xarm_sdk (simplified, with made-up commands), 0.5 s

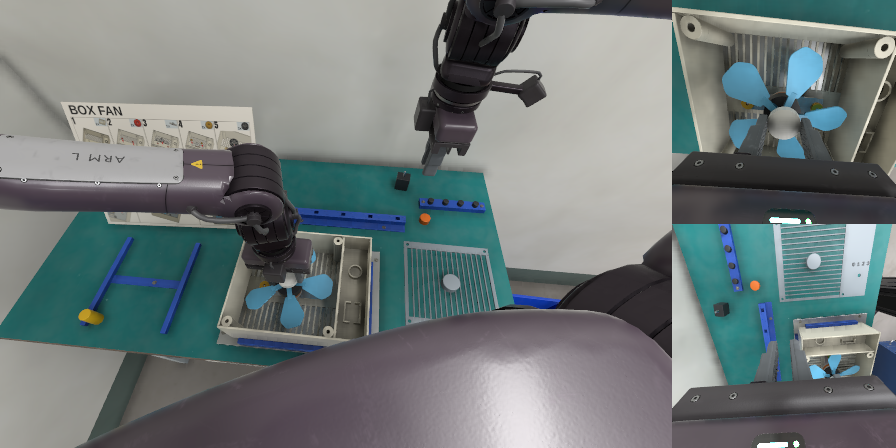R 398 -285 294, 0 1 -100, -91 41 0, 15. L 360 -1 110, 0 0 -100, -41 -91 0, 41. Base. Camera 121 -25 651, 51 -17 -85, -32 -95 0
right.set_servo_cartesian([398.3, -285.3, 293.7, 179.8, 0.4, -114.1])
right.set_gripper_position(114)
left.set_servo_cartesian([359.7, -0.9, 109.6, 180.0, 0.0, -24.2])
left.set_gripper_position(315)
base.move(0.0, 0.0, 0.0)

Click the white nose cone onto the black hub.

right.set_servo_cartesian([398.4, -284.8, 293.8, 179.8, 0.3, -114.1])
left.set_servo_cartesian([359.9, 1.3, 109.5, 179.9, 0.0, -24.2])
left.set_gripper_position(207)
base.move(0.0, -0.1, 0.0)
